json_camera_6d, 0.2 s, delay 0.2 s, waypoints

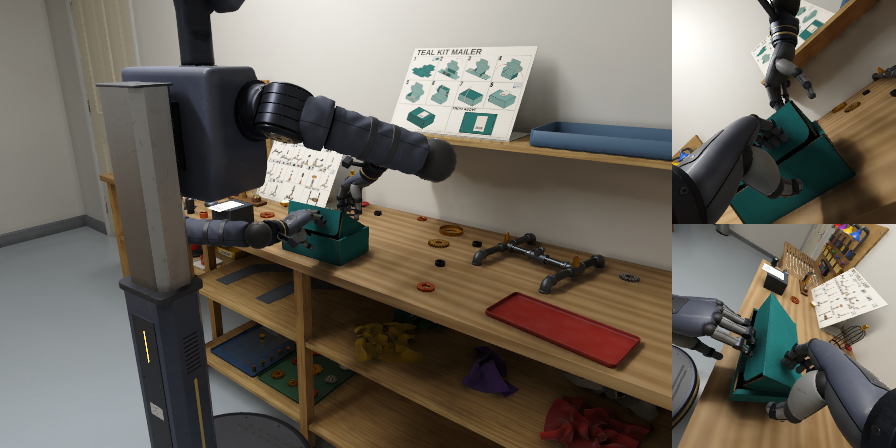R 40 -35 1449, -9 96 27, -54 -28 80, 62, tips 15 9 125, 21 85 125, 4 85 125, -13 86 121, -27 88 109. L -59 32 1441, 46 46 76, -44 86 -25, 61, tips 15 -8 125, 21 -84 125, 4 -84 125, -13 -86 122, -28 -88 109. Base. Camera 1381, -1 -94 -33
{"right": {"position": [0.040, -0.035, 1.449], "rotation": [-0.839, 0.070, -0.540, -0.536, -0.276, 0.798], "gripper": 0.062, "thumb": [0.015, 0.009, 0.125], "index": [0.021, 0.085, 0.125], "middle": [0.004, 0.085, 0.125], "ring": [-0.013, 0.086, 0.121], "little": [-0.027, 0.088, 0.109]}, "left": {"position": [-0.059, 0.032, 1.441], "rotation": [0.769, 0.216, -0.601, -0.439, 0.862, -0.253], "gripper": 0.061, "thumb": [0.015, -0.008, 0.125], "index": [0.021, -0.084, 0.125], "middle": [0.004, -0.084, 0.125], "ring": [-0.013, -0.086, 0.122], "little": [-0.028, -0.088, 0.109]}, "base": [0.000, 0.000, 0.000]}

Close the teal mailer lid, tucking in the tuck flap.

{"right": {"position": [0.032, -0.007, 1.448], "rotation": [-0.848, 0.125, -0.516, -0.529, -0.274, 0.803], "gripper": 0.061, "thumb": [0.015, 0.009, 0.125], "index": [0.021, 0.084, 0.126], "middle": [0.005, 0.084, 0.125], "ring": [-0.013, 0.086, 0.121], "little": [-0.027, 0.089, 0.109]}, "left": {"position": [-0.077, 0.046, 1.429], "rotation": [0.769, 0.218, -0.601, -0.428, 0.874, -0.231], "gripper": 0.063, "thumb": [0.015, -0.008, 0.125], "index": [0.021, -0.088, 0.125], "middle": [0.004, -0.085, 0.125], "ring": [-0.013, -0.085, 0.122], "little": [-0.028, -0.089, 0.109]}, "base": [0.000, 0.000, -0.001]}
